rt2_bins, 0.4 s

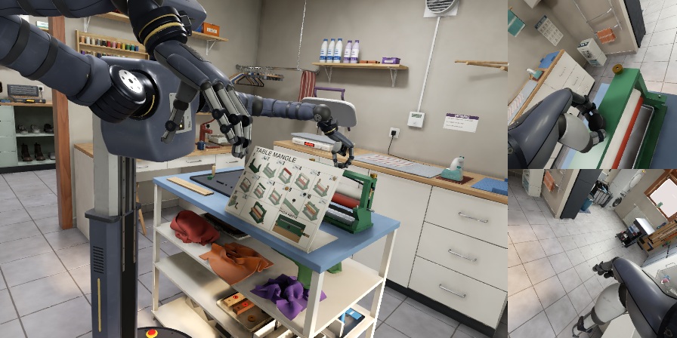R 391 -444 417, 0 0 -100, 100 0 0, 96, tips 15 -12 123, 21 106 124, 4 106 125, -13 107 122, -28 104 102. L 603 461 236, 1 1 -100, -92 -39 -2, 26, tips 21 -26 124, 24 -68 126, 6 -65 125, -10 -41 57, -21 -41 52. Base. Camera 579 -873 499, -24 94 -24, 96 27 10

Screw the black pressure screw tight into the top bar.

0 128 128 128 128 128 128 0 128 128 128 128 128 128 128 128 128 128 128 128 128 128 128 128 129 128 127 127 64 228 130 138 132 128 122 130 128 124 130 128 127 127 128 128 128 128 128 128
